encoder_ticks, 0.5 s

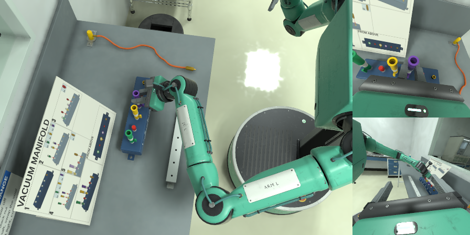R joints 8 24 33 139 -66 88 -45, 370 -246 334, 28 96 -7, 91 -24 33, 110. L joints 70 29 -82 100 22 -75 -103, 724 83 132, 79 0 -61, 1 -100 0, 18. Torso joints 621. Base. Camera 505 548 1217, 6 -36 -93, -99 -16 0
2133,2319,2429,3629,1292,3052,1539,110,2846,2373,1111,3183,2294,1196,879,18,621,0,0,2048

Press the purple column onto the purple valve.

2134,2319,2427,3628,1291,3052,1538,110,2824,2366,1096,3163,2264,1215,891,0,621,0,0,2048
